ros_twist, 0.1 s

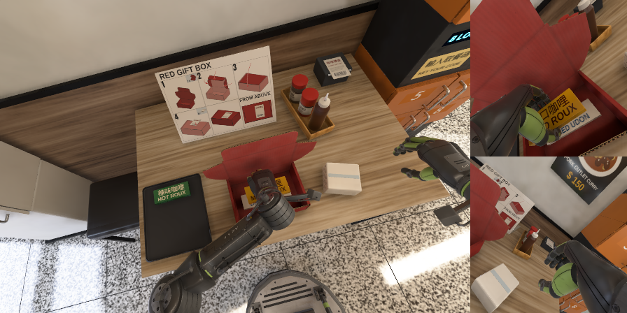R 494 -336 259, 35 0 -94, 94 -1 35, 32, tips 15 23 125, 21 70 125, 4 70 125, -12 70 122, -28 72 109. L 553 0 116, 0 1 -100, -100 2 0, 50, tips 16 -13 124, 21 -78 125, 4 -78 125, -13 -77 122, -27 -84 109. Base. Camera 373 73 796, 43 0 -90, -23 -97 -11

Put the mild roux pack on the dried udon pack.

right_twist: {linear: {x: 0.000, y: 0.000, z: 0.000}, angular: {x: 0.00, y: 0.00, z: 0.00}}
right_gripper: {position: 0.031}
right_thumb: {thumb_x: 0.000, thumb_y: 0.000, thumb_z: 0.000}
right_index: {index_x: 0.000, index_y: 0.000, index_z: 0.000}
right_middle: {middle_x: 0.000, middle_y: 0.000, middle_z: 0.000}
right_ring: {ring_x: 0.000, ring_y: 0.000, ring_z: 0.000}
right_little: {little_x: 0.000, little_y: 0.000, little_z: 0.000}
left_twist: {linear: {x: 0.000, y: 0.000, z: 0.000}, angular: {x: 0.00, y: 0.00, z: 0.00}}
left_gripper: {position: 0.035}
left_thumb: {thumb_x: 0.000, thumb_y: 0.000, thumb_z: 0.000}
left_index: {index_x: 0.000, index_y: 0.000, index_z: 0.000}
left_middle: {middle_x: 0.000, middle_y: 0.000, middle_z: 0.000}
left_ring: {ring_x: 0.000, ring_y: 0.000, ring_z: 0.000}
left_little: {little_x: 0.000, little_y: 0.000, little_z: 0.000}
cmd_vel: {linear: {x: 0.000, y: 0.000}, angular: {z: 0.00}}
